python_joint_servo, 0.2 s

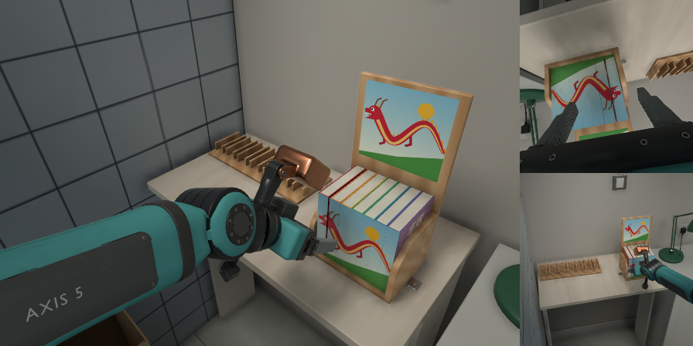R joints 48 -23 132 -20 20 24, 392 -402 932, 44 -66 -61, 83 56 0, 90. Base. Camera -32 -271 1350, 82 -11 -55, -18 -98 -6
arm.servo_j([0.831, -0.397, 2.301, -0.349, 0.349, 0.417])
arm.gripper.move(0.090)
base.move(0.000, 0.000, 0.000)

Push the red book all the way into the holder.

arm.servo_j([0.879, -0.439, 2.271, -0.204, 0.408, 0.245])
arm.gripper.move(0.110)
